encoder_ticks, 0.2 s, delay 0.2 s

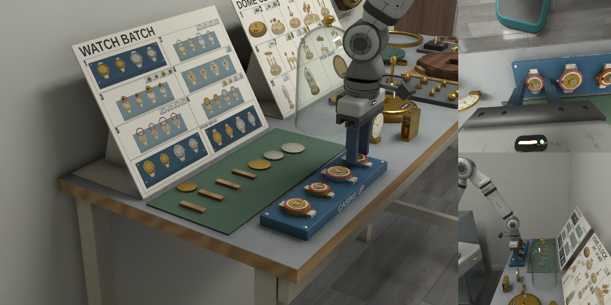R joints -26 27 125 0 28 10, 435 186 45, -1 0 -100, -29 96 0, 40. Torso joints 530. Camera -326 1073 565, 73 -55 -41, -61 -80 -1
1747,2356,3475,2045,2366,2159,40,530

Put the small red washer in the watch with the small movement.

1747,2356,3475,2045,2366,2160,55,530
